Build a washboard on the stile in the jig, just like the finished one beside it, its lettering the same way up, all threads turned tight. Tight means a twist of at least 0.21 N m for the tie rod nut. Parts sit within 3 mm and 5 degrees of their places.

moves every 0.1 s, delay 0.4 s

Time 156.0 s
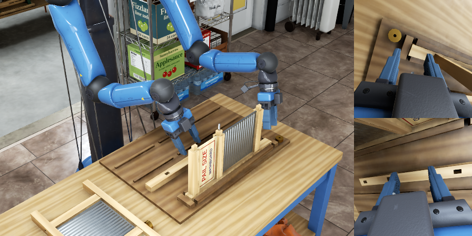C534 R510733556538593495427526438056e430706606 L584740593508593465450474418047e520700666

R502505506504518503500 L507504502506483504500
R502505506504518504500 L506504502506483505500
R502505506504518504500 L506504501506484505500
R503505507504518503500 L506504501506484504500
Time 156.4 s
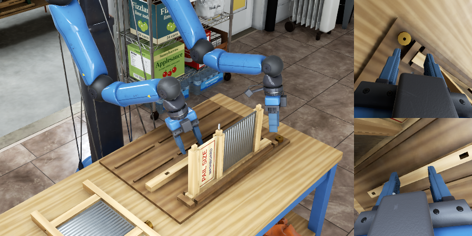C534 R511736558530595492411525462056e432705607 L588742594508597477474479406047e524696661

R502505506504518503500 L506503502506484504500
R502504506504518503500 L505503501506485504500
R502505507504518504500 L504503501505486504500
R502505507504517504500 L503501501504490503500
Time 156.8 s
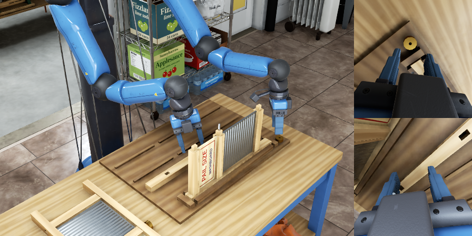C534 R512738561522597490403521490056e435704608 L591744595506599488500488401047e529691656

R503505507504517503500 L502500501502494501500
R502505507504518503500
R502504507504518503500 L500500500500500500500
R502504507504518503500
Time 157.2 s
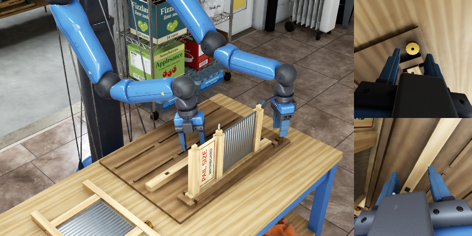C534 R514741564514599491403516519056e438703608 L593746595501600498524498403047e534684651

R502505507504518503500
R502505507504517503500
R502504506503515503500
R502502504502510502500
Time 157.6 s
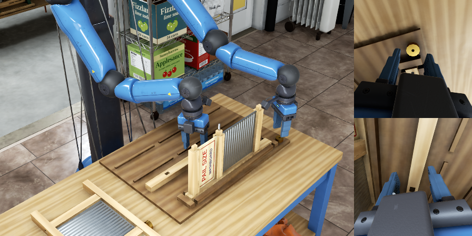C534 R515743567507600494411509545056e442701608 L594746595500600500530500404047e535682650

R501501502502506501500
R500500501
R500500501500501500500
hold
